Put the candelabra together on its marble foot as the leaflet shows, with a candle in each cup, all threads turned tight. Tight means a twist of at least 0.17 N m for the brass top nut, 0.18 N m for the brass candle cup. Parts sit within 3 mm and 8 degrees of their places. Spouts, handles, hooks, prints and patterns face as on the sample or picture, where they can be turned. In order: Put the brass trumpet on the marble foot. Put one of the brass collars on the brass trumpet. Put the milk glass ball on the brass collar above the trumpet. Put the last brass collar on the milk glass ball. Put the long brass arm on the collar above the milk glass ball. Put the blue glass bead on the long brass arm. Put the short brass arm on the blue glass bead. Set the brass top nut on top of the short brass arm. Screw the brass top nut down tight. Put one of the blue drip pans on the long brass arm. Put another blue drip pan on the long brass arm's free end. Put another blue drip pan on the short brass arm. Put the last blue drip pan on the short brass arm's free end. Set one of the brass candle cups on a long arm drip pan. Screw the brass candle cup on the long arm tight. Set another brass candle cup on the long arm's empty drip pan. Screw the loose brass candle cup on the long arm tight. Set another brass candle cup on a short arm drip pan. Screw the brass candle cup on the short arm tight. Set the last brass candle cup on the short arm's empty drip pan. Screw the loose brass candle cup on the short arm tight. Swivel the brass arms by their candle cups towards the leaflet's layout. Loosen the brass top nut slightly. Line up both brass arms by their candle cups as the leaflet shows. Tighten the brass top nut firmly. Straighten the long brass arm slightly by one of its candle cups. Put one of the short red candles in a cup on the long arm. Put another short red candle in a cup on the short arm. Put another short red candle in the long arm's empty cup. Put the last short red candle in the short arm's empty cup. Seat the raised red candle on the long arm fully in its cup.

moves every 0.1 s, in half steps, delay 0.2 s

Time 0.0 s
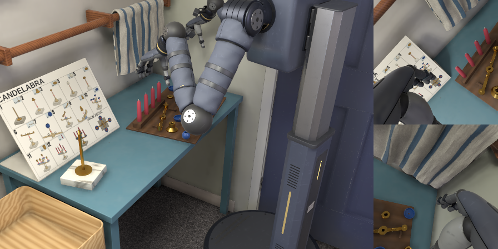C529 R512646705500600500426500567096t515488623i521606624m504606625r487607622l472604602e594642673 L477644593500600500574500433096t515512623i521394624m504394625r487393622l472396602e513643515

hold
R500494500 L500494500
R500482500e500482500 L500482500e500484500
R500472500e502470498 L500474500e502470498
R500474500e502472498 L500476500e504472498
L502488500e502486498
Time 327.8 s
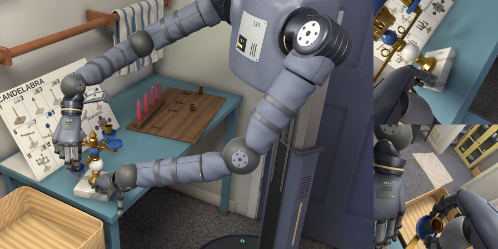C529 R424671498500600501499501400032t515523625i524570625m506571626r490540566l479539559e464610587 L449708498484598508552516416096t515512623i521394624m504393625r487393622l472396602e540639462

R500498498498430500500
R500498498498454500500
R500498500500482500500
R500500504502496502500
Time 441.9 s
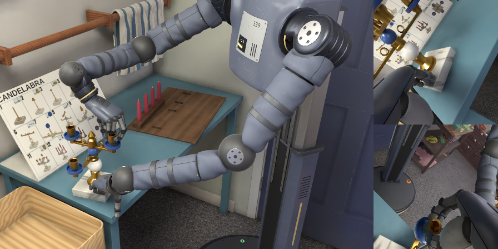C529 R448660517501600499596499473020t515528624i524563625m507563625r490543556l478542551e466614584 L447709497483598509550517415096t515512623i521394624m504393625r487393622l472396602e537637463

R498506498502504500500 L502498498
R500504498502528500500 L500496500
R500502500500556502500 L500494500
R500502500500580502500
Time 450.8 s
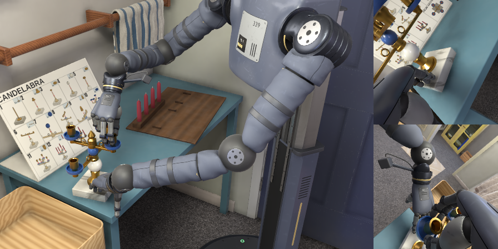C529 R448661517500600502487502401032t515523624i524570625m506570625r490541563l478540556e483625611 L447708497484598509550516415096t515512623i521394624m504394625r487393622l472396602e537637462

R500498500500388498500r500499502
R500498498500386498500l500500502
R502500498500386500500
R502500498500394500500l501500501
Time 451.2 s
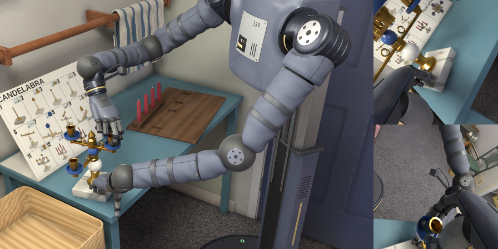C529 R448661517499600501566501425032t515523624i524570625m506570625r490541565l478539558e472618601 L447708497484598508550515415096t515512623i521394624m504394625r487393622l472396602e537637462

R500498500500412498500
R500498502502440500500e478468452
R500498502502472500500
R500500502
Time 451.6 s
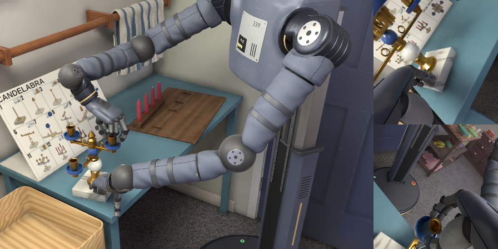C529 R448661516500600499599500487032t515523624i524570625m506570625r490540566l479539559e466613583 L447708497484598509550516415096t515512623i521394624m504394625r487393622l472396602e537637462

hold
hold
Rt500505500i500497500m500496500
R500500500500498502500
R500500500500496500500t500505500m500496500
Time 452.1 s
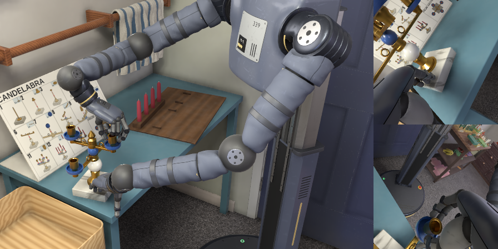C529 R448661517500600500600500494032t515523624i524570625m506570625r490540566l479539559e464610580 L447708497484598509550516415096t515512623i521394624m504394625r487393622l472396602e537637462

Rt500499500i500497501m500496501e494488500
Ri500497501m500496501
R502500500500506502500i500496500m500495500e495492510
R500500500500530502500i500494500m500500499e500500528
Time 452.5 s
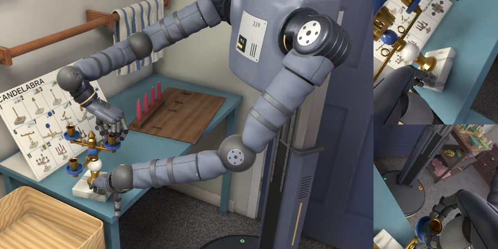C529 R448661517500600500600500496024t515527625i524567625m506565625r490540566l479539559e463609580 L447708497484598509550516415096t515512623i521394624m504394625r487393622l472396602e537637462

R498498502500558500500i500494500
R500500502500586500500t500504499i500499499m500497499
R500502500500606500500t501509498i499497498m500493498r500500499l500500499
R498500500498614500500t501514497i499495498m500491498r500500497l500500497
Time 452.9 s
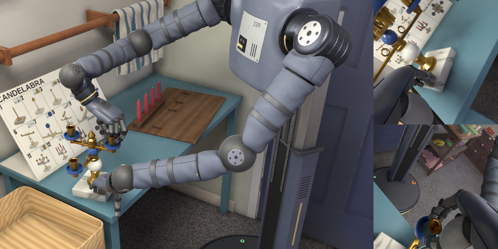C529 R448661517499600501596501473024t515525624i524562626m506565625r490540566l479539559e464609586 L447708497484598509550516415096t515512623i521394624m504394625r487393622l472396602e537637462

R498500500498614500500t501514497i499494498m500491497
R498500500500612500500t500512497i499493498r500500497l501500497e546524578
R500500500500610500500r500500497e564556549
R500500500498610502500l500501498e585586515
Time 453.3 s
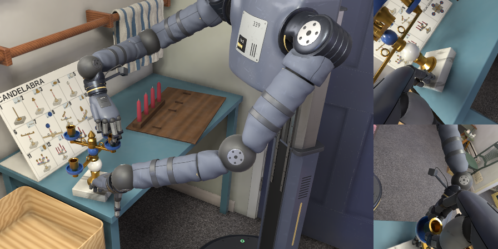C529 R448661517500600501545501411019t516528624i524562625m507563626r490540563l479540557e471614606 L447708497484598509550516415096t515512623i521394624m504394625r487393622l472396602e537637462

R500500502500610502500i498494498r500500497l500500498e581582494
R500500502500612500500
R500500502500614500500m499490496r500501497l500501498
R500500502502614500500
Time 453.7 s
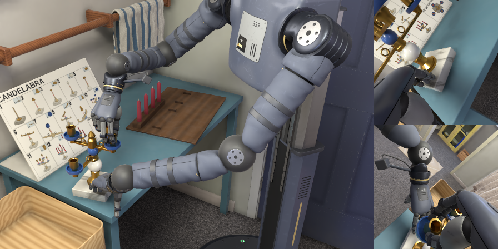C529 R448661517501600500464501407019t515528624i524562625m507564626r490540560l479540554e486629611 L447708497484598509550516415096t515512623i521394624m504394625r487393622l472396602e537637462

R500500502502614500500
R500500502502600500500i499494498r499501498l500501498
R502498502502580500500
R502498502502548500500t499510497i499495498m500492497r499501499
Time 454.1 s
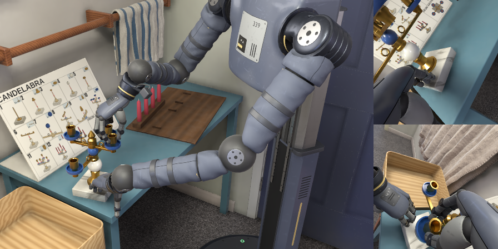C529 R448661517501600499406501466019t516528624i524562625m506563626r491541557l479541552e497641597 L447708497484598509550516415096t515512623i521394624m504394625r487393622l472396602e537637462

Rt499511497r500502499
R502498502502502500500t499512497m499491497
Rr500501500
Rt499510497i499495499m499492497
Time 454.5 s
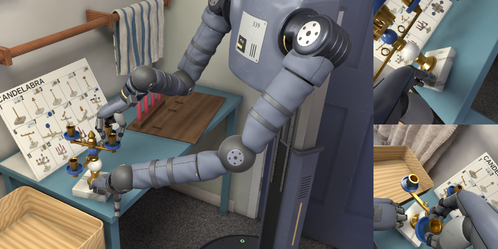C529 R448661517501600499400501505020t516528624i524562625m507563626r490542556l478542551e501644585 L447708496484598509550516415096t515512623i521394624m504394625r487393622l472396602e537637462

Rt500504499i500498500m500497499
R502498502500494500500t500499500i500501500m501500500
R502500502500472500500t500498500i500502500m501502500
R502500500500446500500t499497500i500503500m501503500
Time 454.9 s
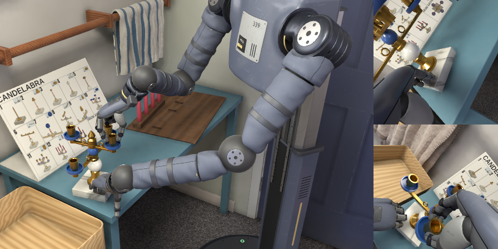C529 R448661517501600500400501506020t516528624i524562625m506563626r490543556l478542551e501644585 L447708496484598509550516415096t515512623i521394624m504394625r487393622l472396602e537637462

R500500500500418500500t499496500i500504500m500504500
R500500500500396500500
R500498500500386500500t500499500i500503500m500504500r500498502l500499502
R500498500498384500500i500502500m500503499r500499503l500499503
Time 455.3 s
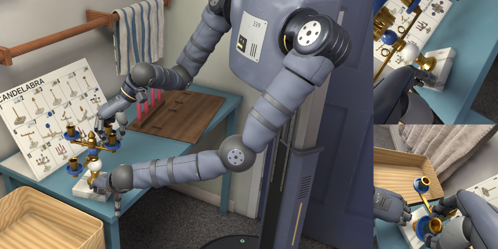C529 R448661517501600501405501468027t516525624i524566625m507567626r490543556l478542551e498642595 L447708497484598509550516415096t515512623i521394624m504394625r487393622l472396602e537637462

R500498500498388498500t499500500i500502500r500498507l501498506
R500498500498390498500r500500505l500499504
R498498500498390498500r500500502l500500502
R498498498498390498500r500500502l500500502
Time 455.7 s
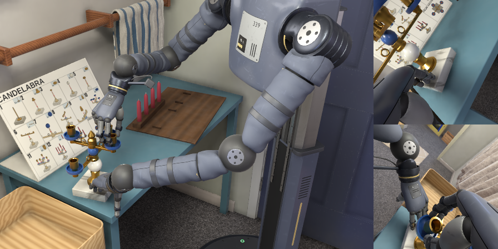C529 R449661517500600502462502408032t516523624i524569625m507570625r490542560l478540554e487629610 L447708497484598509550516415096t515512623i521394624m504394625r487393622l472396602e537637462

R498498498496390498500
R500498498498388500500r500500502
R500498498498386500500r500500502l501500501
R500498498500386498500l501500501
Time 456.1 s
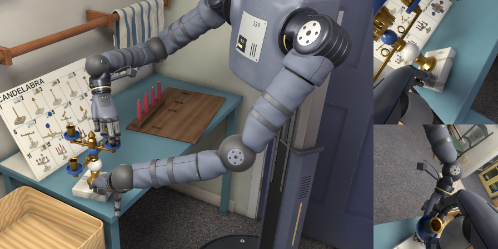C529 R448661517500600501543501410032t515523624i524570625m507571625r490541563l478540557e475621604 L447708497484598508550516415096t515512623i521394624m504394625r487393622l472396602e537637462

R500498498500398500500r500499501
R500498498500416500500r500499501l500499501e471458436
R500498500502446500500
R500498502502478500500e489480485
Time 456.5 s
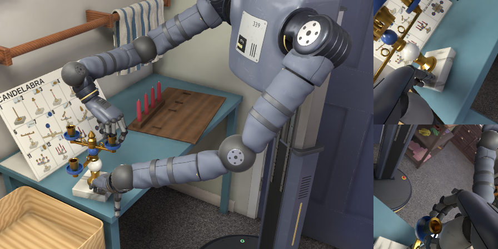C529 R448661517500600500596500471032t515523624i524570625m507571625r490541565l479540559e467614585 L447708497484598509550516415096t515512623i521394624m504394625r487393622l472396602e537637462

hold
hold
Ri500499500m500499500
R500500500500500500500t500504500i500495500m500495500
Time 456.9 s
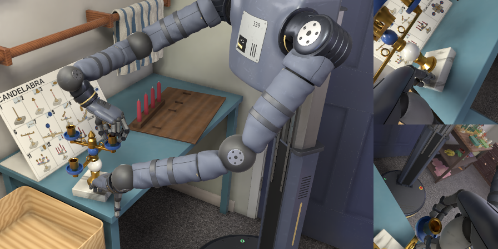C529 R448661517500600500600500496032t515523624i524570625m507571625r490540566l478539559e463609580 L447708497484598509550516415096t515512623i521394624m504394625r487393622l472396602e537637462

R500500500500498500500
Rt500504500i500495500m500495500
R502500500500498500500t500504500i500495500m500495500e496492500
Ri500495500m500495500e494488504
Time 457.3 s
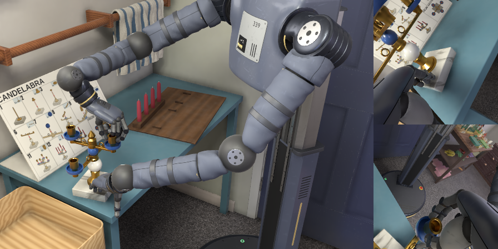C529 R448661517500600500600500496025t515526624i524566625m507566625r490540566l478539559e463609580 L447708497484598509550516415096t515512623i521394624m504394625r487393622l472396602e537637462

R500500500500506500500t500499500i500494500m500501500
R498500500500530500500t500504499i499498499m499498499
R498502500498558500500t501510498i499497498m499495498r500500498l501501498e508510551
R500502500498586500500t502514496i498494497m499493497r500500497
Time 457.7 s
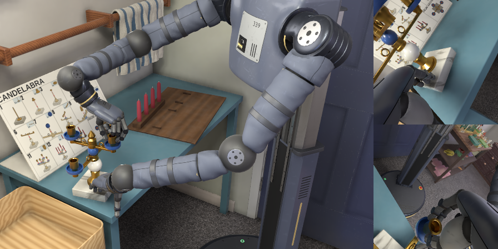C529 R449661517500600500600500492022t515526625i524562626m507565626r490540566l478539559e463608580 L447708497484598509550516415096t515512623i521394624m504394625r487393622l472396602e537637462

R500500500500606500500t501514496i499492497m500493497r500500497l501501497
R500500500500612500500t501512497i499493498m500494498r500500497
R500500500500614500500t501513497m500493498r500500497l500500498
R500500500500612500500r500500497l500500498e548526580
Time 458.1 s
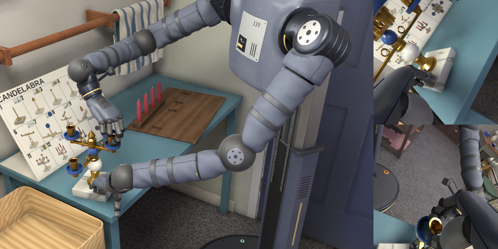C529 R448661517500600501572501430019t515529624i524562625m506564625r490540563l479540557e466611596 L447708497484598509550516415096t515512623i521394624m504394625r487393622l472396602e537637462

R502500500498608500500r500500497l500500498e564556549
R502500498498608500500l500501498e583586517
R500500500500610500500r500501497l500501498e579582494
R500500500502612500500
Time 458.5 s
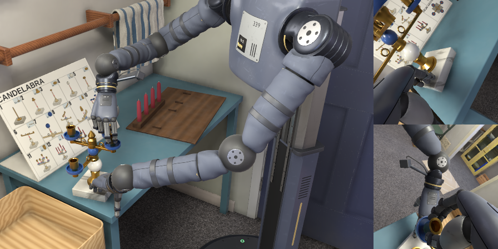C529 R448661517500600500506500400019t515529624i524562625m506564625r490540560l479540554e477619612 L447708497484598509550516415096t515512623i521394624m504394625r487393622l472396602e537637462

R500502500502614500500l500501498
R500502500502616500500t501513496r500501499
R500500500502614500500
R500500500502600500500
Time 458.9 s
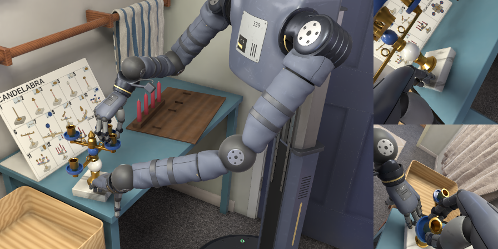C529 R448661517501600500422500437019t515529624i524562625m506564626r490541557l478541552e492634607 L447708497484598509550516415096t515512623i521394624m504394625r487393622l472396602e537637462

R500500500502580500500r499501499
R500500500502548500500
R500500500502518500500
hold
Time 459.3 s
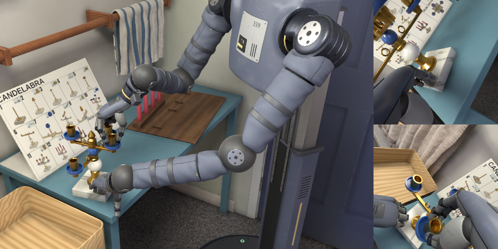C529 R448661517500600499400500500019t515529624i524562625m506564626r490542556l478542551e500644588 L447708496484598509550516415096t515512623i521394624m504394625r487393622l472396602e537637462

hold
R500500502502498500500t500511497m500494497
R500500502500492500500t500505499i499498499m500498499
R500500502500468500500t500499500i500501500m500501500
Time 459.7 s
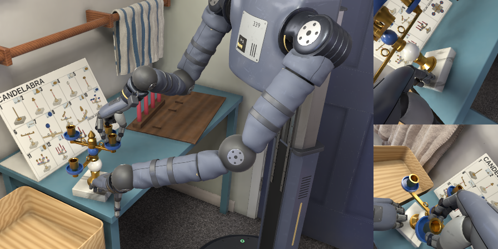C529 R448661517500600500400500504019t515528624i524562625m506564625r490542556l478542551e500644585 L447708497484598509550516415096t515512623i521394624m504394625r487393622l472396602e537637462

R500500502500442500500t500498500i500502500m500502500
R500500502500414500500t500497500i500503500m500503500
R502500500500394500500t499497500i500504500m500504500
R502498500498386500500t499496500i500506500m500505500r500500503l501498502
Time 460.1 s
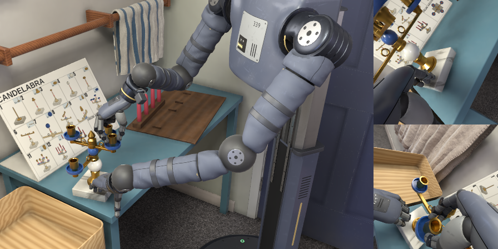C529 R448661517500600501404500472024t516526624i524564625m506565625r490542556l478542551e499643592 L447708497484598509550516415096t515512623i521394624m504394625r487393622l472396602e537637462

R500500500498386498500t500498500i500504500r500499504l501497503
R500498498498388498500r501497504l500498505
R500498498498390498500r500499505
R500498500498390500500l500500503
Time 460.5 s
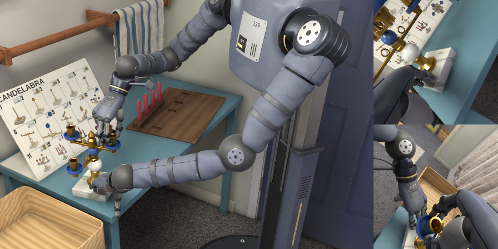C529 R448662517500600501448501415032t515523624i524570625m506570625r490542559l479540553e489631610 L447708497484598509550516415096t515512623i521394624m504394625r487393622l472396602e537637462

R500498500498390500500r500500504e453474456
R500498498498388498500r500500502l501500502
R500498496498386498500r500500502
R500498498500386498500l501500502
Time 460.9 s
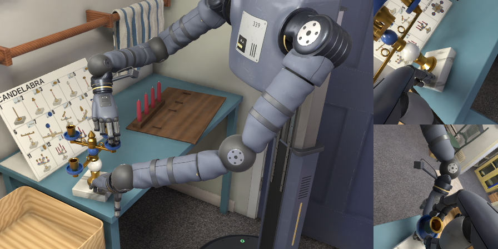C529 R448662517499600501528501404033t515523624i524570625m506571625r490540564l478539557e477622607 L447708497484598508550516415096t515512623i521394624m504394625r487393622l472396602e537637462

R500500498500388500500r500500501
R500498498500402500500l500500501
R502498500502422500500e475462438
R502498502502452500500
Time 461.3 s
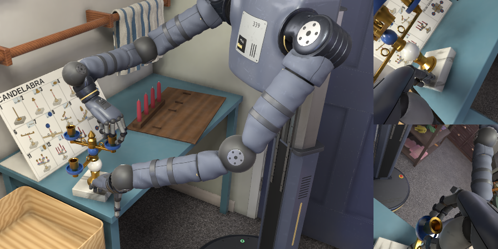C529 R448661517500600499595500467033t515523624i524570625m506571625r490540566l479539559e468616588 L447708497484598509550516415096t515512623i521394624m504394625r487393622l472396602e537638462

hold
R500502500
R500500500500500500500
hold
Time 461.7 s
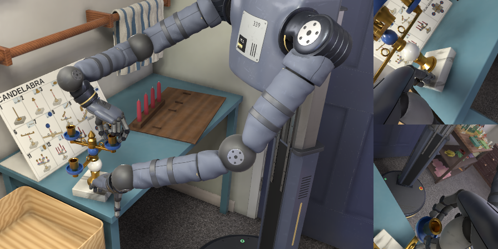C529 R448661517500600500600500496033t515523624i524570625m506571625r490540566l479539560e464611579 L447708497484598509550516415096t515512623i521394624m504394625r487393622l472396602e537637462

Rt500502500i500498500m500497500
Rt500505500i500495500m500495500e494492502
R500500498500498500500m500495500
Rt500504500i500495500m500495500e492486499
